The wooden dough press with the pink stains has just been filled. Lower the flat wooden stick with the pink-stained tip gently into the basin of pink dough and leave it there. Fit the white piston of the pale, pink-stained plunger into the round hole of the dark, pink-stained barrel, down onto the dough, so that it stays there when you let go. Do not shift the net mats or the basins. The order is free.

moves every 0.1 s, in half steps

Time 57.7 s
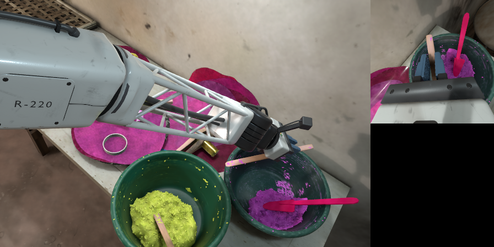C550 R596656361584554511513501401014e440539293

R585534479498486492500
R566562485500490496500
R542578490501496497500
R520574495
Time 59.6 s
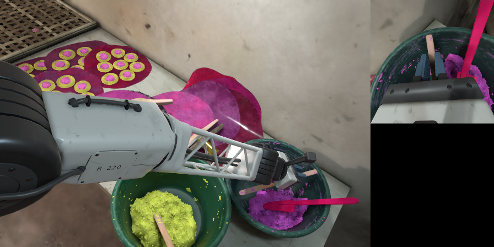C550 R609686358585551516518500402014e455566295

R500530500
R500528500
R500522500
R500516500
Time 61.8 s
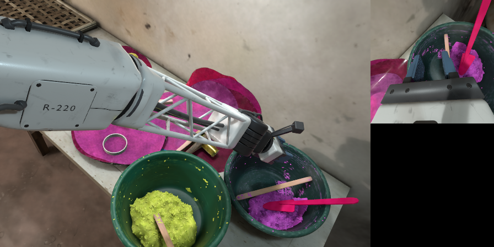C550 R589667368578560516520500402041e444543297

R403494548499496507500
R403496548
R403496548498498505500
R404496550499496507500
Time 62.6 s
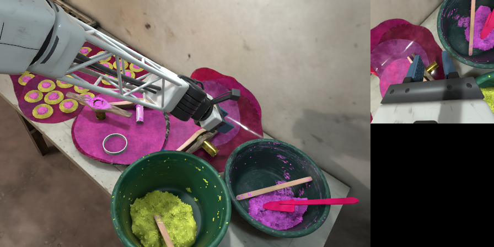C550 R547664390573566518525500403041e423530303

R405498548501498506500
R405502548502500508500
R404504550503502507500
R404506550503504507500
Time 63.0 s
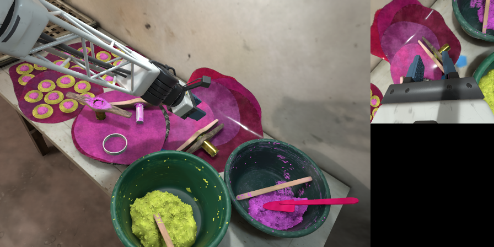C550 R527665401570569519524503403041e413526306

R405510548506506508500
R405510548507508510500
R403510548507508510500
R403512548506506508500
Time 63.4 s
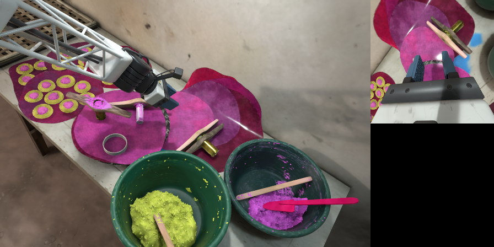C550 R506667412566573519518509402041e405524310

R405512548506506508500
R405512548507508510500
R407510547506508508500
R416510543506506508500
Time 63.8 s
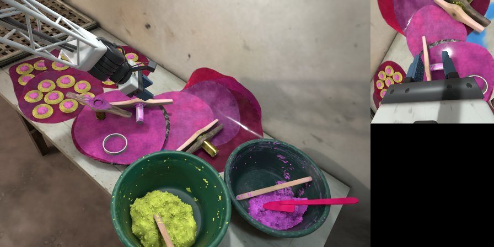C550 R486669422563576519512515402041e397524314

R429508537505504506500
R447506529504504505500
R464506518
R480504509501502502500
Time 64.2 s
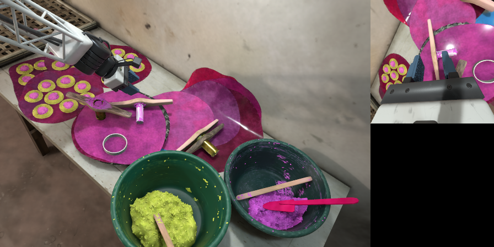C550 R475670427561577519509517402041e392524317

R495500502501500502500
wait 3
R500500500
hold
hold
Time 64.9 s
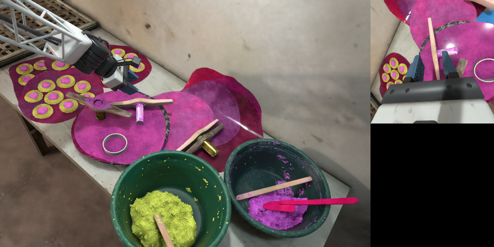C550 R475670428561577520509518402041e392524317

R513516505500500504500
R528534509499498512500
R543552513499496518500
R551558516500496520500
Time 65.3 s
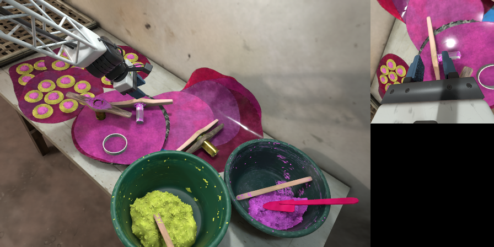C550 R482679430552583520509518402041e398527322

R546564514499498518500
R533560514499498512500
R521556512
R514552511501500502500
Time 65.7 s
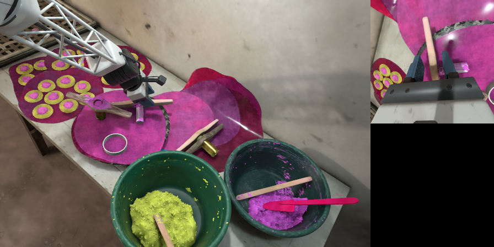C550 R489691432546586520509518402041e407534330

R506534508
R502518504
R499508503
R500506500
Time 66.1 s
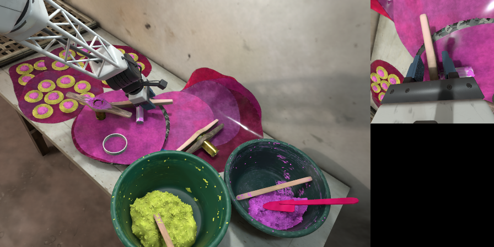C550 R489695433546586520508519402041e409537333

R500502500
hold
R500500500500500500460
R500500500500500500460
R500500500500500500460
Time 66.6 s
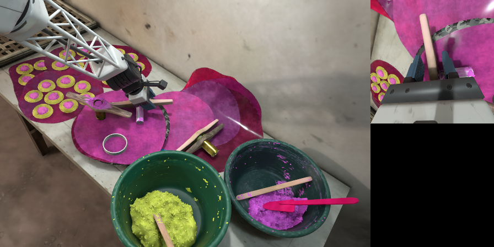C550 R489695433546586520508519402035e409538333

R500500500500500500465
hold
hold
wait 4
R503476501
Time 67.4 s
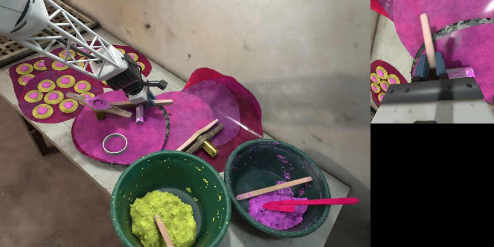C550 R489695433546586520508519402017e409538333

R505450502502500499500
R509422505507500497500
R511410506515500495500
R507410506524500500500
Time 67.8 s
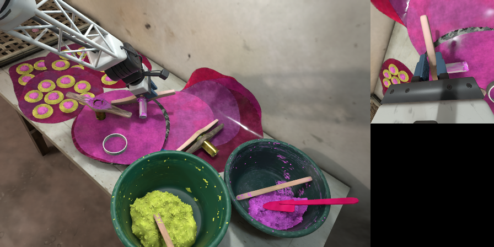C550 R491680434548584525509524403019e406531326

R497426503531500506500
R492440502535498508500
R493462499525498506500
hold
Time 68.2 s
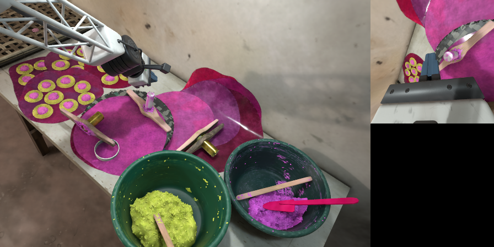C550 R490668434544579543508545411000e402524316

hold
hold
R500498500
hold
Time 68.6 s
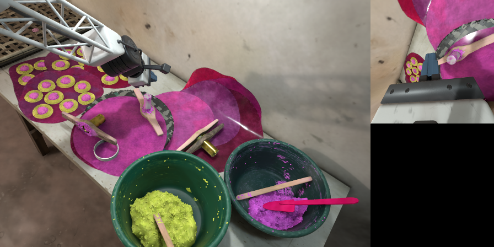C550 R490667434544578544508545411000e402524316

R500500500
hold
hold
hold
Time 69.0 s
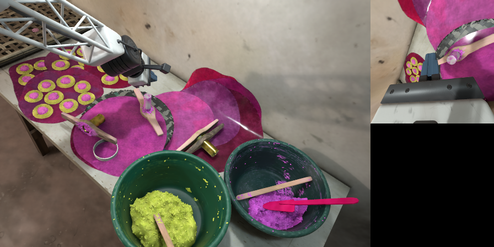C550 R490667434544578544508545411000e402524316

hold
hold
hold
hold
